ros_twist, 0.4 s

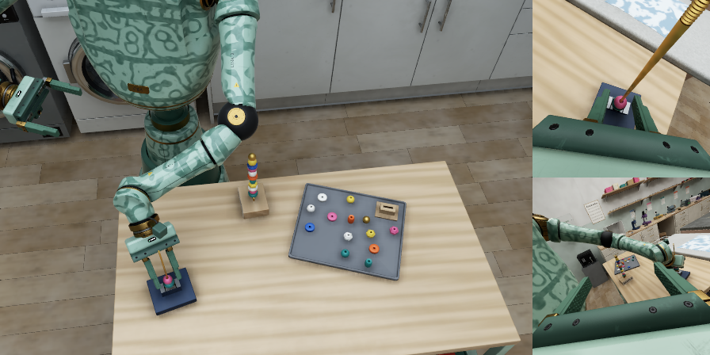R 345 -83 317, 2 100 -7, 99 -3 -14, 110. L 588 218 79, 52 46 -72, 67 -75 0, 40. Base. Camera 1075 565 1204, -59 -14 -80, -23 97 0

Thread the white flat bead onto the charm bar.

right_twist: {linear: {x: 0.000, y: 0.000, z: 0.000}, angular: {x: 0.00, y: 0.00, z: 0.00}}
right_gripper: {position: 0.110}
left_twist: {linear: {x: -0.038, y: -0.028, z: 0.009}, angular: {x: 0.00, y: 0.00, z: 0.00}}
left_gripper: {position: 0.040}
cmd_vel: {linear: {x: 0.000, y: 0.000}, angular: {z: 0.000}}
